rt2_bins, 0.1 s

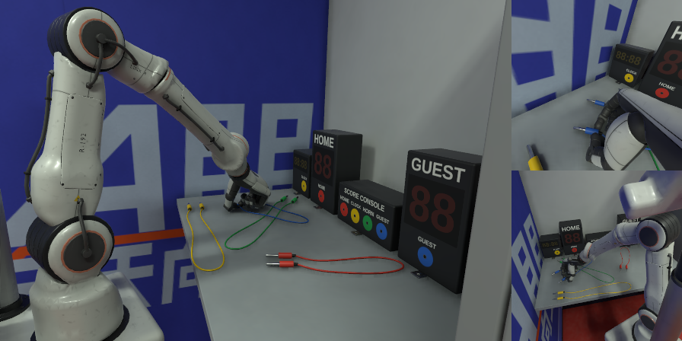R 572 229 -2, -6 43 -90, 99 12 -1, 0, tips 25 49 155, 26 80 157, 9 62 105, -14 57 94, -30 55 85. Base. Camera -2 -652 363, 58 79 -22, 80 -59 0

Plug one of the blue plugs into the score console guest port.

0 128 128 128 128 128 128 255 129 131 127 128 126 127 128 128 126 128 128 127 128 128 126 128 128 128
